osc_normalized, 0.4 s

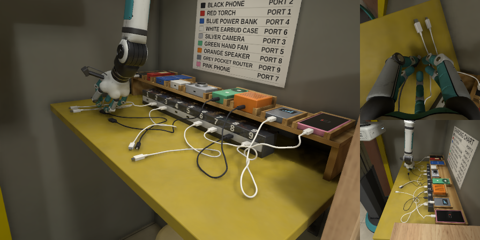R 382 135 45, -6 67 -74, 99 14 4, 26, tips 0 -21 147, 20 -7 147, 12 17 147, -13 17 146, -21 -6 146. Base. Camera 27 -681 300, 62 71 -34, 77 -64 5

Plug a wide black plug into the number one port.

[-0.012, 0.000, 0.024, -0.114, 0.259, -0.004, 0.59, 0.000, 0.000, 0.000, 0.000, 0.000, 0.000, 0.000, 0.000, 0.000, 0.000, 0.000, 0.000, 0.000, 0.000, 0.000, 0.000, 0.000, 0.000]
